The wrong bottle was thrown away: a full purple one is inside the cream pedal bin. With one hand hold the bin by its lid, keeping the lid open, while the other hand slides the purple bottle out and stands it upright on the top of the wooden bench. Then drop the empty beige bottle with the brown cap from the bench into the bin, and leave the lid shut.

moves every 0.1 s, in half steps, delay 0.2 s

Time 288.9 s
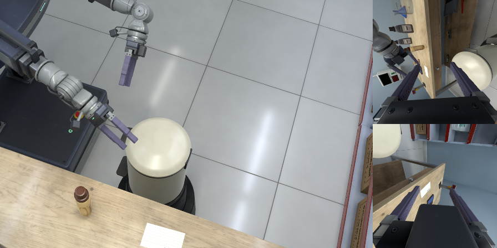C561 R482825406573544448541410483080e416798454 L474831464477554419514584552080e466798528

R500552500e501548498 L499554502e500548500
R500554500e501548498 L499554502e501548498
R499552502e500548500 L499552502e500548500
R499550502e500548500 L500550500e501548498
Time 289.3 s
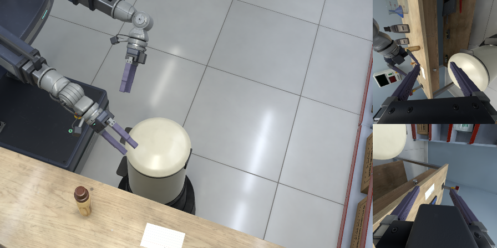C561 R482835406573544448541410483080e416809454 L474841464477554419514584552080e466809528

R499550502e500548500 L502550501e501548498
R500548500e500548500 L502548501e502548501
R500542500e497548501 L500542500e501548503
R500534500e497542501 L499534502e499542502
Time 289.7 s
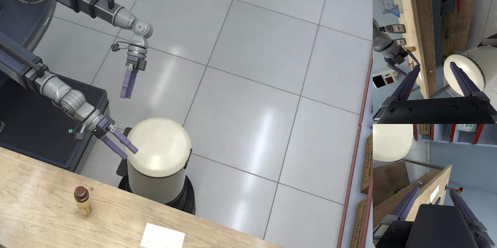C561 R482845407573543448541410483080e416818454 L474851464477553419514585551080e467818529

R500524500e499530502 L499526502e499530502
R500516500e500518500 L499516502e500518500
R499508502e500510500 L500510500e501510498
hold
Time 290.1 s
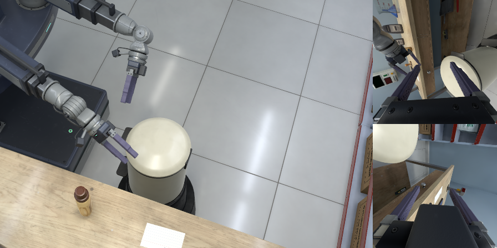C561 R482851406574542447540410484080e416825454 L474858465477552418514585550080e467825529

hold
hold
R500500500 L500500500
R500510500e500512500 L500510500e500512500
R500526500e500528500 L499526502e500528500
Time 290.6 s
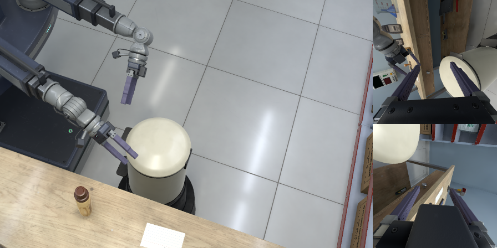C561 R482852407574542447540410484080e416826454 L474858464477552418514585550080e467826529

R500544500e500542500 L499544502e500542500
R500554500e503548499 L499554502e499548497
R500560500e503550497 L500562500e499550496
R499558502e503548499 L500558500e499548496
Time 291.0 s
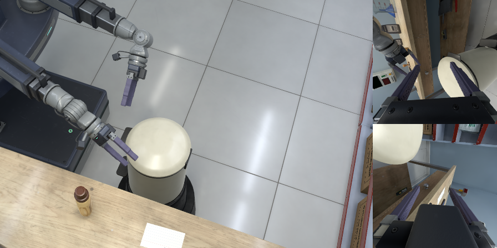C561 R482858406574542448540410484080e416833454 L474865465477552418514585551080e467833529

R499554502e502548501 L500554500e501548498
R499552502e500548500 L500552500e500548500
R500552500e503548499 L500554500e500548500
R500550500e500548500 L500550500e500548500
